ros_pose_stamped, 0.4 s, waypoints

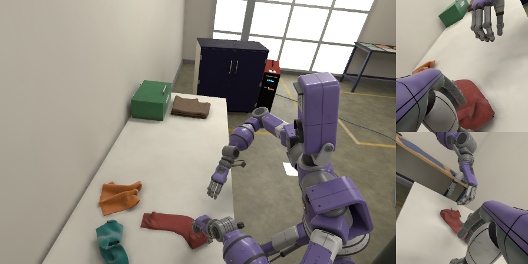R 401 -120 83, 15 31 -94, 40 85 34, 36, tips 15 21 124, 21 72 125, 4 72 125, -13 72 122. L 452 108 80, 2 -4 -100, -55 83 -5, 44, tips 15 -17 125, 21 -76 125, 4 -76 125, -12 -77 122. Base. Camera 531 742 991, -1 -84 -54, -99 -5 9
right_pose: {position: {x: 0.4009, y: -0.1198, z: 0.0827}, orientation: {x: 0.215, y: 0.961, z: 0.170, w: 0.039}}
right_gripper: {position: 0.0359}
right_thumb: {thumb_x: 0.0151, thumb_y: 0.0213, thumb_z: 0.1243}
right_index: {index_x: 0.0209, index_y: 0.0722, index_z: 0.1251}
right_middle: {middle_x: 0.0039, middle_y: 0.0722, middle_z: 0.1252}
right_ring: {ring_x: -0.0126, ring_y: 0.0725, ring_z: 0.1216}
left_pose: {position: {x: 0.4522, y: 0.1079, z: 0.0798}, orientation: {x: -0.290, y: 0.957, z: -0.022, w: 0.006}}
left_gripper: {position: 0.0443}
left_thumb: {thumb_x: 0.0152, thumb_y: -0.0167, thumb_z: 0.1247}
left_index: {index_x: 0.0209, index_y: -0.0761, index_z: 0.1254}
left_middle: {middle_x: 0.0040, middle_y: -0.0759, middle_z: 0.1254}
left_ring: {ring_x: -0.0124, ring_y: -0.0771, ring_z: 0.1219}
base: {forward: 0.0000, left: 0.0000, turn_left: 0.000}

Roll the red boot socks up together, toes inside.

right_pose: {position: {x: 0.4013, y: -0.1201, z: 0.0825}, orientation: {x: 0.215, y: 0.961, z: 0.170, w: 0.039}}
right_gripper: {position: 0.0364}
right_thumb: {thumb_x: 0.0150, thumb_y: 0.0214, thumb_z: 0.1243}
right_index: {index_x: 0.0204, index_y: 0.0727, index_z: 0.1255}
right_middle: {middle_x: 0.0039, middle_y: 0.0720, middle_z: 0.1252}
left_pose: {position: {x: 0.4489, y: 0.1119, z: 0.0543}, orientation: {x: -0.289, y: 0.957, z: -0.024, w: 0.007}}
left_gripper: {position: 0.0373}
left_thumb: {thumb_x: 0.0152, thumb_y: -0.0206, thumb_z: 0.1242}
left_index: {index_x: 0.0209, index_y: -0.0738, index_z: 0.1249}
left_middle: {middle_x: 0.0040, middle_y: -0.0743, middle_z: 0.1249}
left_ring: {ring_x: -0.0124, ring_y: -0.0759, ring_z: 0.1219}
base: {forward: -0.0001, left: 0.0002, turn_left: 0.000}
